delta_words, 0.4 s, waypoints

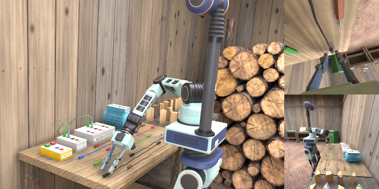R -121 608 1275, -38 68 -62, 86 1 -51, 30. Base. Camera 646, 1 19 98, 100 -6 0

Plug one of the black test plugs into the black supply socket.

R down 17 near 3 tipaway 1 tipright 1 close 7 B500500500
